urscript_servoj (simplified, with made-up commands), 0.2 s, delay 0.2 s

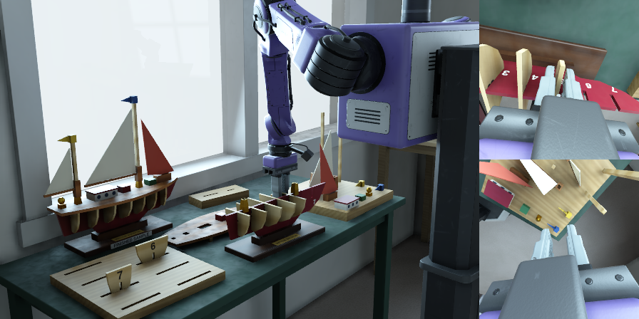R joints 111 63 60 94 -53 -94 1, 524 -368 281, 0 0 -100, 81 -58 0, 24. L joints 119 -16 22 98 -25 -27 64, 429 37 115, 0 0 -100, 5 -100 0, 16. Torso joints 832. Base. Camera -639 1109 598, 74 -63 -24, -66 -75 -2
right: servoj([1.9405, 1.1022, 1.0415, 1.6424, -0.9305, -1.6324, 0.0225])
right: rq_move(189)
left: servoj([2.0688, -0.2777, 0.3909, 1.7053, -0.4352, -0.4764, 1.1154])
left: rq_move(212)
set_torso([0.832])
set_base([0.000, 0.000, 0.0000])

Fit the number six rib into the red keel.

left: servoj([2.0923, -0.2689, 0.4018, 1.7203, -0.4286, -0.4879, 1.1157])
set_base([0.000, 0.000, 0.0002])
